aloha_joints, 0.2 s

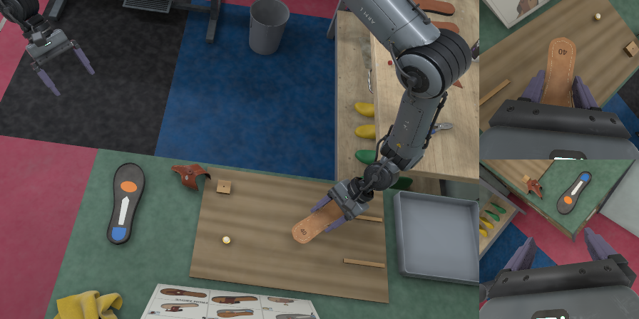R joints 61 37 -83 89 -54 8 -136, 472 -55 256, -7 62 -78, 100 4 -6, 94. L joints -20 83 -78 77 43 12 -90, 146 626 104, 57 -11 -82, -11 -99 5, 55. Torso joints 661. Base. Camera 607 686 1119, -35 -30 -89, -76 64 8
[-0.341, 1.448, -1.363, 1.341, 0.752, 0.208, -1.577, 0.58, 1.070, 0.652, -1.442, 1.558, -0.944, 0.136, -2.372, 1.00, 0.661, 0.000, 0.000, 0.000]

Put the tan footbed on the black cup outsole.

[-0.284, 1.481, -1.320, 1.517, 0.645, 0.048, -1.602, 0.48, 1.070, 0.652, -1.442, 1.559, -0.945, 0.136, -2.372, 1.00, 0.661, 0.000, 0.000, 0.000]
